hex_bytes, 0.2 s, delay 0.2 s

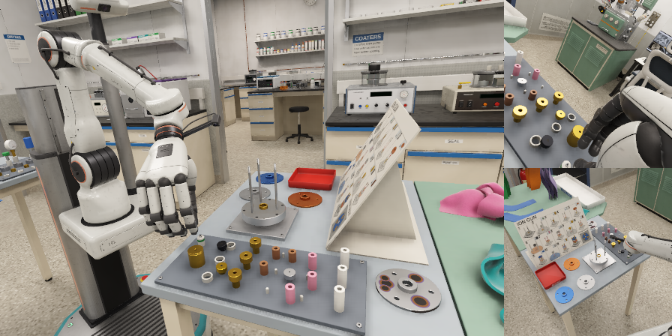R -157 311 556, 13 98 -12, 1 -12 -99, 15, tips 22 49 175, 30 85 177, 6 86 177, -18 89 173, -39 92 155. Base. Camera 373, -2 33 94, 100 7 0

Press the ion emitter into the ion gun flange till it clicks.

800800800800800800D68800800800800800800800800800800800800800800800800800800
